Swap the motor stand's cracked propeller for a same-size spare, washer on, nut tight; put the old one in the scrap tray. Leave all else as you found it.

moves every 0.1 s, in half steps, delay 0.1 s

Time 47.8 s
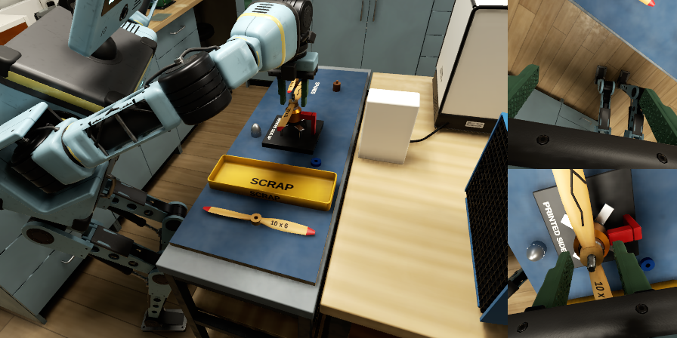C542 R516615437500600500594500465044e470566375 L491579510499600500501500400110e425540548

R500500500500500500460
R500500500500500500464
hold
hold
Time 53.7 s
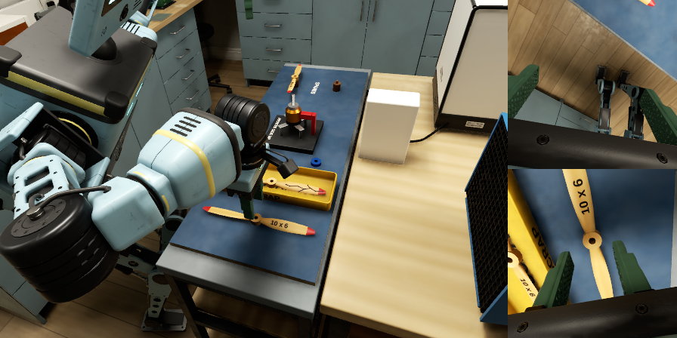C542 R490629363500600500466500406044e438575304 L491579510499600500501500400110e425540548

R502538499
R502542499
R500538500
R500528500
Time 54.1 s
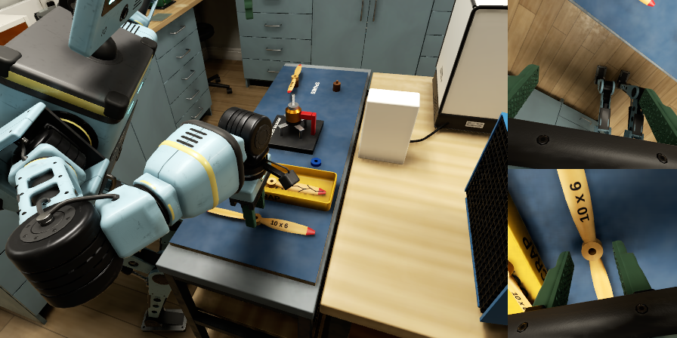C542 R490638363500600500466500406044e439579304 L491579510499600500501500400110e425540548

R500514500
R500506500
hold
hold
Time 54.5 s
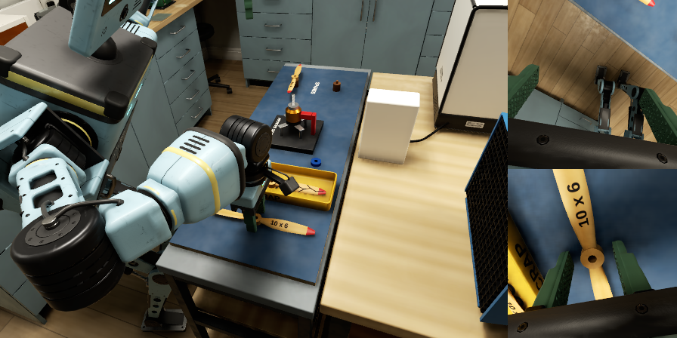C542 R490640363500600500466500406044e439579304 L491579510499600500501500400110e425540548

R500500500500500500460
R500500500500500500460
R500500500500500500463
hold
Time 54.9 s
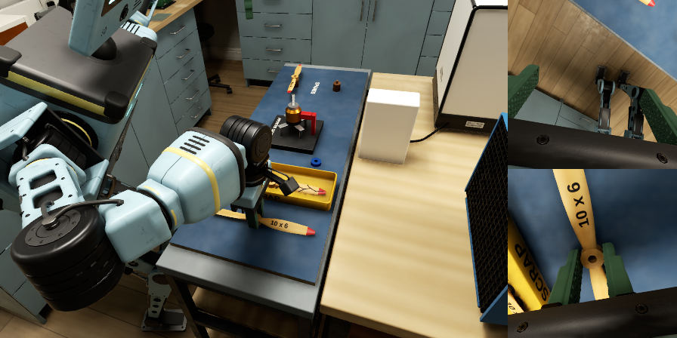C542 R490640363500600500466500406023e439579304 L491579510499600500501500400110e425540548

hold
hold
R500478504500496500500
R504454512500492500500
R510440528500482500500e515466521
